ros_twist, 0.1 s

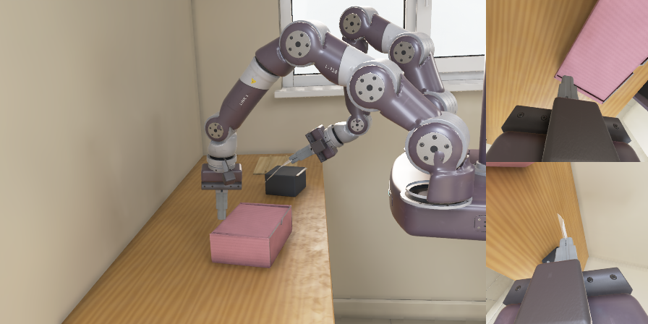R 443 -271 172, 87 -5 -50, 50 -3 87, 0. L 544 96 126, 11 -10 -99, -94 -35 -7, 0. Base. Camera 109 1171 554, 32 -91 -25, -95 -31 -6

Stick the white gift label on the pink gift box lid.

right_twist: {linear: {x: 0.053, y: 0.263, z: -0.001}, angular: {x: 0.05, y: -0.04, z: 0.08}}
right_gripper: {position: 0.000}
left_twist: {linear: {x: 0.000, y: 0.000, z: 0.000}, angular: {x: 0.00, y: 0.00, z: 0.00}}
left_gripper: {position: 0.000}
cmd_vel: {linear: {x: 0.000, y: 0.000}, angular: {z: 0.00}}
